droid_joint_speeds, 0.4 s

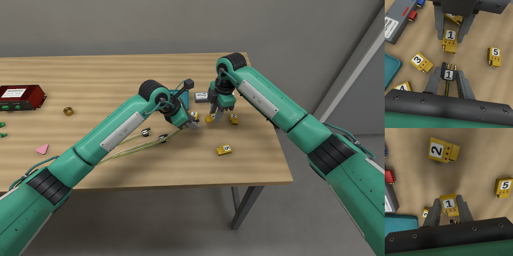R joints 56 15 -52 72 -121 98 112, 673 -73 51, -7 16 -98, -94 -35 1, 31. L joints 42 20 -47 92 -124 74 -23, 636 6 54, 20 -54 -82, -94 -34 -1, 31. Torso joints 649. Camera 133 1 635, 63 1 -77, 2 -100 0

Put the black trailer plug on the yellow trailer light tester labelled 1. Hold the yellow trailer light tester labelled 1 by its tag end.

[0.00, 0.00, -0.01, 0.00, 0.00, 0.02, 0.00, 1.00, 0.03, -0.04, -0.01, -0.06, -0.01, -0.01, 0.02, 0.81, 0.000]
